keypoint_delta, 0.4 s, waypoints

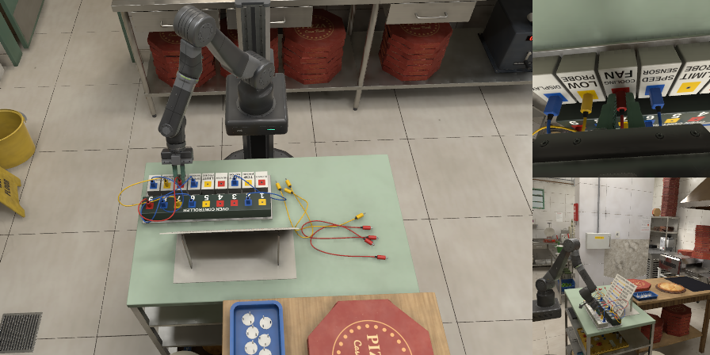R -340 1470 1041, 2 85 -53, 100 0 3, 13. Base. Camera 1536, -1 81 58, 100 1 0

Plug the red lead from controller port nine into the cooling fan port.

R499500499490502502512501503 B500500500
